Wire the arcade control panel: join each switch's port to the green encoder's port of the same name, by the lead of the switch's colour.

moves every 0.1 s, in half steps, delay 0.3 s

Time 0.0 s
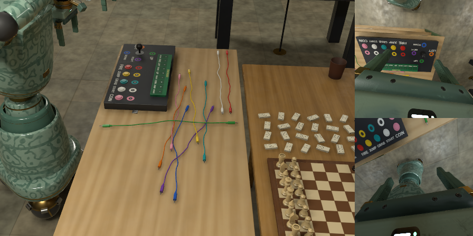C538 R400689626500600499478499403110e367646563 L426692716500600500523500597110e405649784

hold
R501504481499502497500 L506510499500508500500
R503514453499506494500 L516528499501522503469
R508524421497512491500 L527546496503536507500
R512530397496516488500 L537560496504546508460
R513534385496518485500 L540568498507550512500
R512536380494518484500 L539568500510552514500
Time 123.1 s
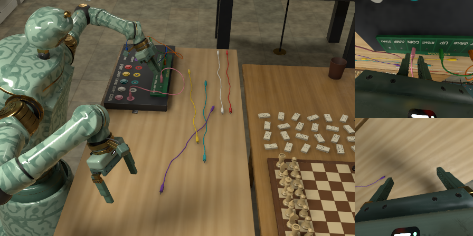C538 R469714456531594485456500410110e393694435 L482746661545588484534500594020e397700711

L537468535523534540500
L544484542527534538500
L548494547530534535500e597478450
L551498549533534533500e581462449
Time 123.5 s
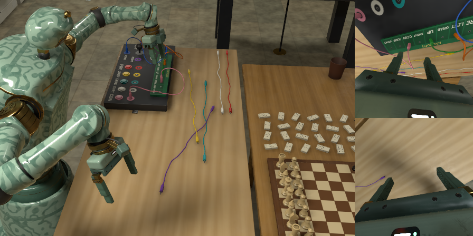C538 R469714456531594485456500410110e393694435 L485734667516598489555500584053e413702708

L553496551536534529500e574454444
L553498551537534528500e571456439
L554500552538534526500e567464434
L554506552540534523500e558484436
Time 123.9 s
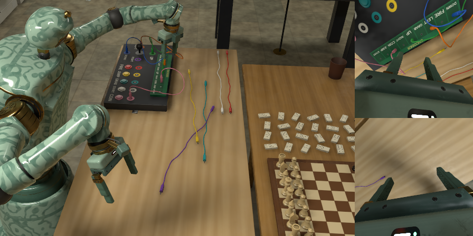C538 R470714456531594485456500410110e393694435 L496733677490599510574501567053e434698697

L552514552542534519500e552504441
L546528546544534518500e541520451
L541542540546534514500e531540465
L532552531545534512500e518550481
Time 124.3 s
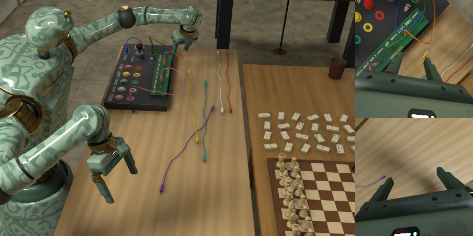C538 R469714456531594485456500410110e393694435 L509734690477587545590501543053e451691680

L523560523546534510500
L516564516542532507500
L510570510534528504500
L505566506522518503500
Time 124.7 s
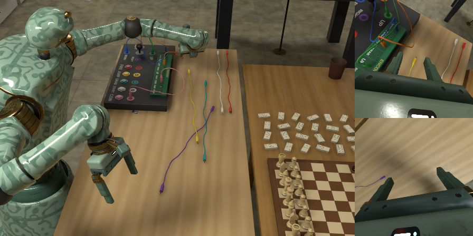C538 R470714456531594485456500410110e394694435 L516745697484564575598500520053e456701675

L503552502
L502530501503502499500
L500512500
hold
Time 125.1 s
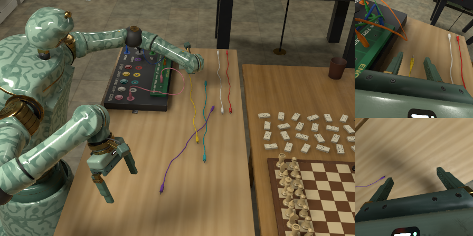C538 R470714456531594485456500410110e394694435 L518759698494550586600501507053e456710674

hold
L499498502500500500468
L497502501
L497506501
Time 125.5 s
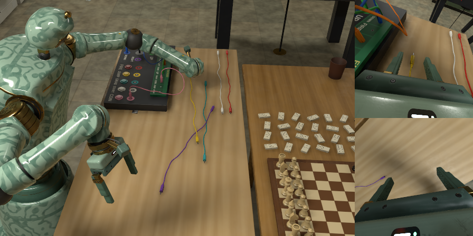C538 R470714456531594485456500410110e394694435 L518761698495550587600500506053e456711673

L497510501
L497510501
L498508503
L499508504
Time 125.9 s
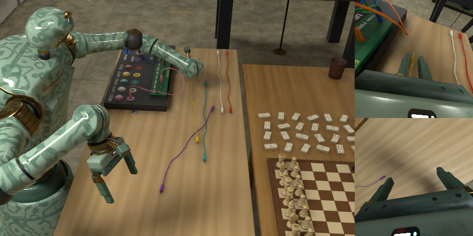C538 R470714456531594485456500410110e394694435 L518762698494550587600500506021e456712673

L499510504498500499500
L499510504
L498508506
L499508504
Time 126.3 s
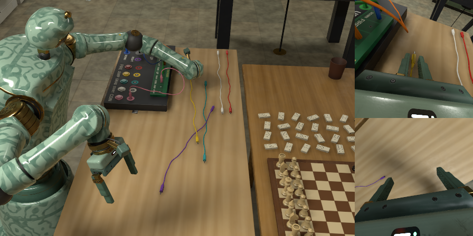C538 R470714456531594485456500410110e394694435 L518764699494550586600500506021e456713673

L501506506
L501506506
L499506504
L499506504
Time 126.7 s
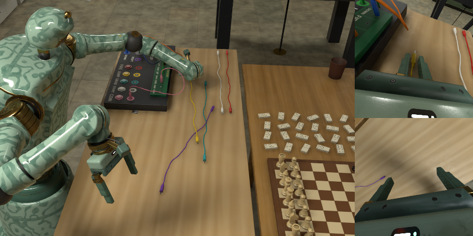C538 R470714456531594485456500410110e394694435 L518767700495550586600500506021e456714673

L499506504
L498498499
hold
L499498502
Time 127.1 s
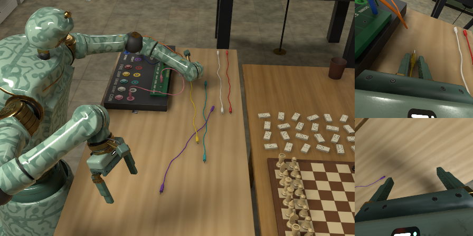C538 R469714456531594485456500410110e394694435 L518768701495550586600500506021e456715672

hold
hold
hold
L498500499500500500479
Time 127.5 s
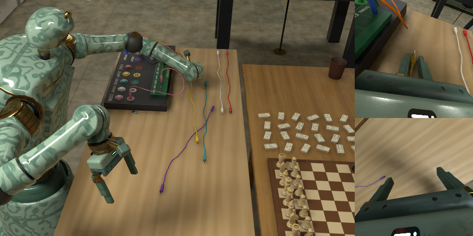C538 R470714456531594485456500410110e394694435 L518767701495550586600500506021e456715673

hold
hold
hold
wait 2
L500474500
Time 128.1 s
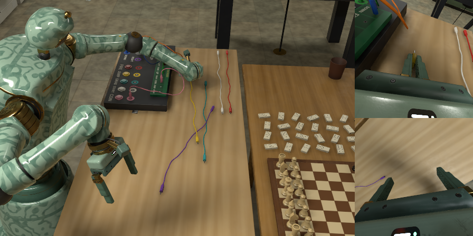C538 R470714456531594485456500410110e394694435 L518768701495550586600500506010e456715673

L498446499496500499500
L492422497482498498500
L486410495468496497500
L484402491456496497500
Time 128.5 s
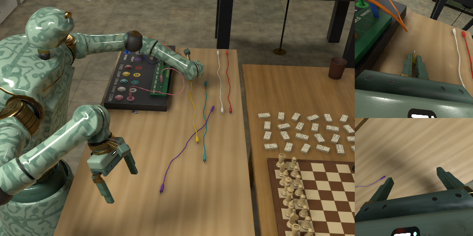C538 R470714456531594485456500410110e394694435 L518764701495551586600500506010e456714673

L479400488447494496500
L464406482445494496500
L446416480446496494500
L424438477446496494500
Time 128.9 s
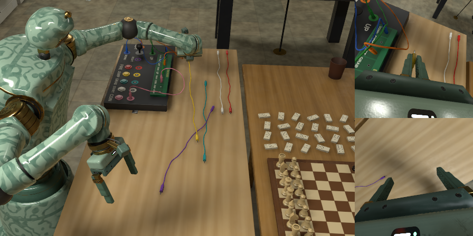C538 R470714456531594485456500410110e394694435 L516744699495572570600499508010e451703682

L404462473443494495500
L395484469443494495500
L391496469443494495500
L389500468444494493500
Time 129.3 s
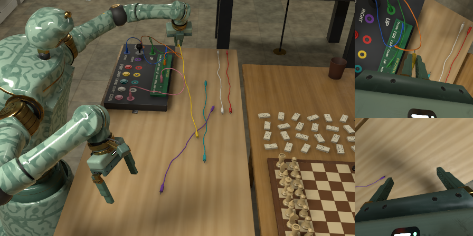C538 R470714456531594485456500410110e394694435 L502729694497593535599499512010e438693693

L391502469444496493500
L393514468444496493500
L401528471444496493500
L422550476448496491500e383542508
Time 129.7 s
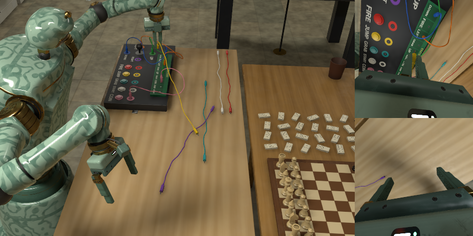C538 R470714456531594485456500410110e394694435 L476728687503599490599498516010e408697709

L448570481457496492500e407542497
L470570487472498495500e443530495
L486560495487498498500e471516497
L493550500e486510500
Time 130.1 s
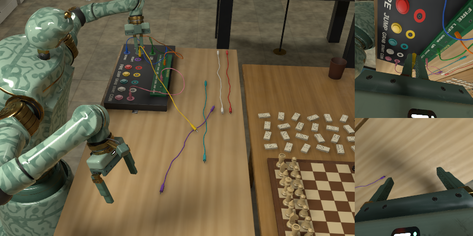C538 R469714456531594485456500410110e394694435 L460736682509590458598499520010e388704711

L494540501
L496522502
L499506502500500500500
L500500500
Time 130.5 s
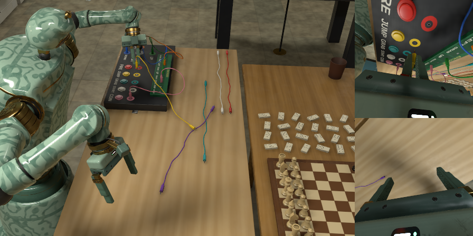C538 R469714456531594485456500410110e394694435 L457749680511586450598500521010e379708710

hold
hold
L498504499
L498510496
L498512496
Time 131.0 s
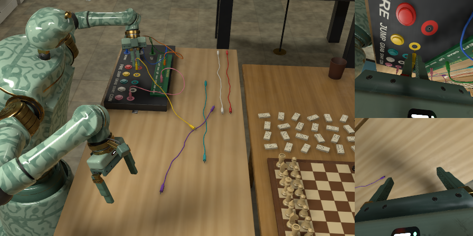C538 R469714456531594485456500410110e394694435 L457751680511586450598500521010e378709710

L498508499
L498508499
L500508500
L500508500
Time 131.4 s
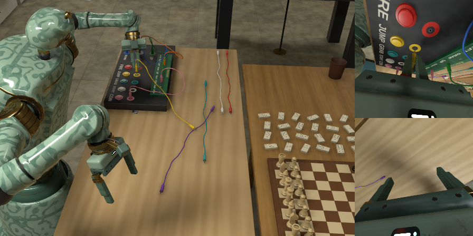C538 R469714456531594485456500410110e394694435 L456753680511586450598500521010e378709710

L499506502
L497504501
hold
hold
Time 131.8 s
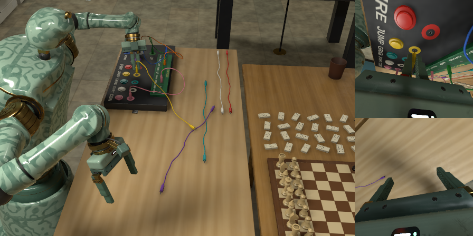C538 R469714456531594485456500410110e394694435 L457755680511586450598500521010e378709710

L500510500
L500518500
L500522500
L498524499
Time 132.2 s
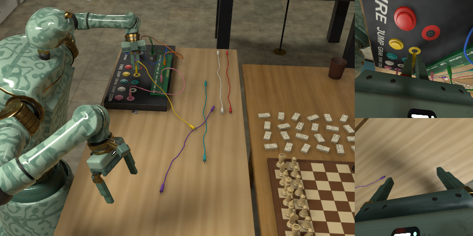C538 R469714456531594485456500410110e394694435 L456756680511586449598499521010e378709710

L500522500
hold
hold
hold
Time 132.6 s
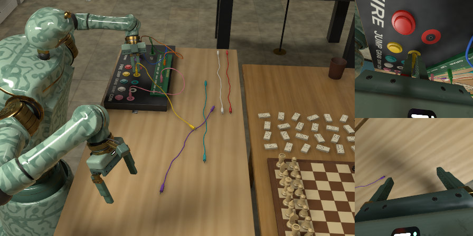C538 R469714456531594485456500410110e394694435 L456758680512585449598499521010e378709710

L500506500
L498498499
L498496499
hold
hold
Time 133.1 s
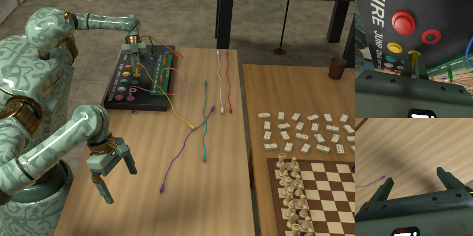C538 R469715456531594485456500410110e394694435 L456758680511585449598500521010e378709710

hold
L500496500500500500510
hold
hold
hold
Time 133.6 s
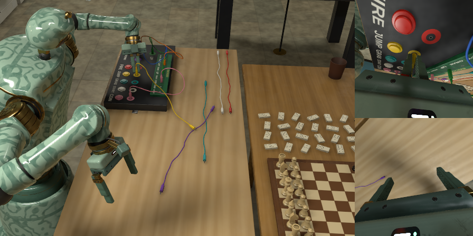C538 R470714456531594485456500410110e394694435 L456758680511586450598500521010e378709710

L498496503
L495480511e497504501
L495462518500504500500e500502500
L496444519506512502500e514494505
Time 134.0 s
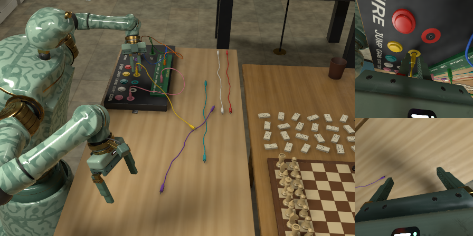C538 R470714456531594485456500410110e394694435 L456757680511586450598500521020e378709710

L499430512515522503540
L506424495523534501500
L513424477529544500500
L525442459532548500500
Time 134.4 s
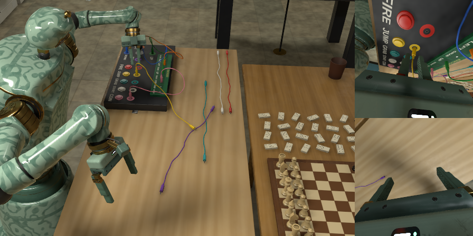C538 R469714456531594485456500410110e393694435 L456747684508587452599499515020e379709710

L537464443531550497500
L546484432532550493500
L549496432530548489500
L550500430526548486500
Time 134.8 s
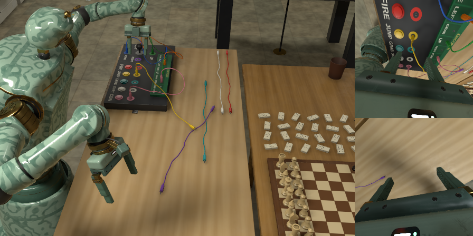C538 R469714456531594485456500410110e393694435 L460733677495596472598499482060e393702711

L551500428526548484500
L552498427525548481500
L554498428525548478500
L554498428521548476500e570484458
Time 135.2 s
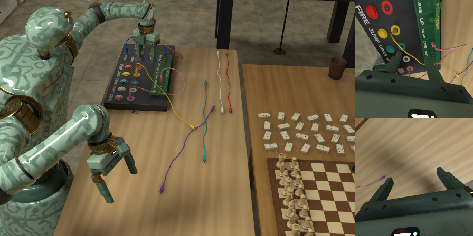C538 R469714456531594485456500410110e393694435 L471732662498600496584500446060e414696707

L555498426518548474500
L556496425516548472500
L557496423515548471500
L559496421510548471500
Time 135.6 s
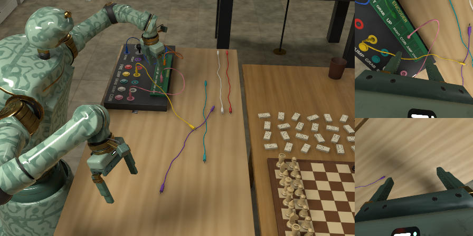C538 R470714456531594485456500410110e393693435 L483732646516598511559500419060e431692698

L559496421507548468500
L557494420504548466500
L556494417501548467500
L556498417499548466500
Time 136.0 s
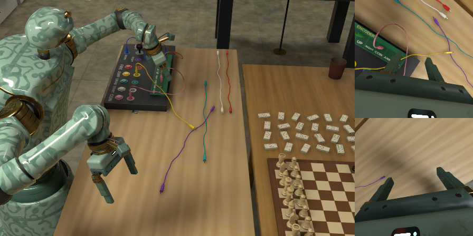C538 R470714456531594485456500410110e393693435 L496732628540591511526500403060e444694689

L555506419497548466500
L550522423494548467500
L545540431491550467500
L532560449488550468500
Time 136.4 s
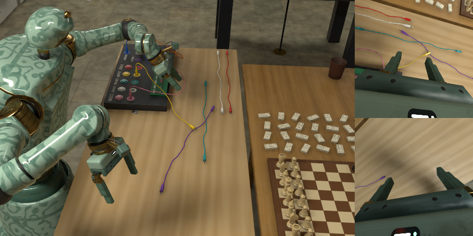C538 R470714456531594485456500410110e393693435 L509731610562578493489500401060e451704681

L518576466487548469500
L509584480486540474500
L504584491487532479500
L501570496492520487500
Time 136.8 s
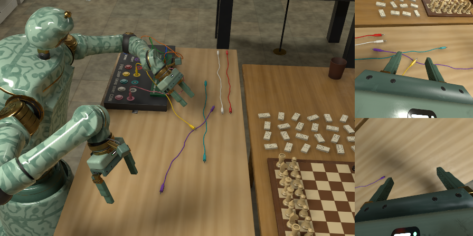C538 R470714456531594485456500410110e393694435 L517744595569559459450500414060e447723681

L501552503
L501528503
L499510502
hold
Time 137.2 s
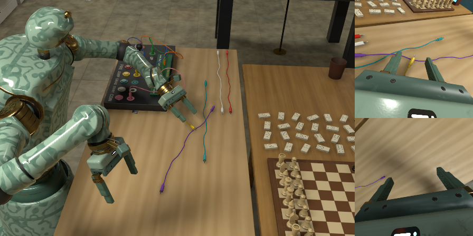C538 R470714456531594485456500410110e393694435 L518759593567550445437500423060e441732683

hold
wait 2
L501502503500500500467
L502506501498500499500
L503508499
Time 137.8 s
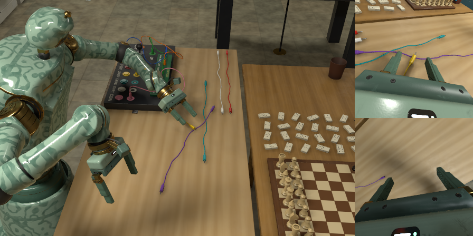C538 R470714456531594485456500410110e393693435 L518761593567550445437500422060e441733683

L504508501498500499500
L504508501498500496500
L503508499
L503508499
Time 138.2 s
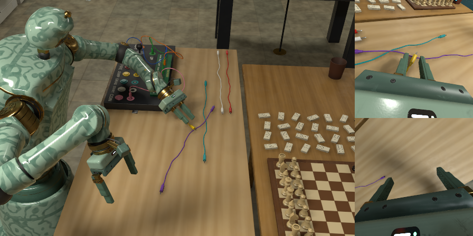C538 R470714456531594485456500410110e393693435 L518762593567549445437500422027e441733683

L502508497
L502508494
L502508494
L503508495
